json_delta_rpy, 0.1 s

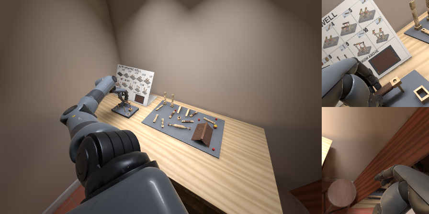R 540 -276 1139, 0 0 -100, 100 0 0, 96, tips 17 -13 122, 29 106 123, 6 107 125, -18 107 121. L 197 850 885, 7 -4 -100, -86 -50 -4, 9, tips 17 -34 123, 25 -59 125, 6 -59 124, -13 -42 56. Base. Head 60 39. Camera 93 73 1399, 39 67 -63, 87 -50 0

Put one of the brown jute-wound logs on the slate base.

{"left": {"position": {"x": 0.0, "y": -0.5, "z": -10.0}, "grip": 0.00}}
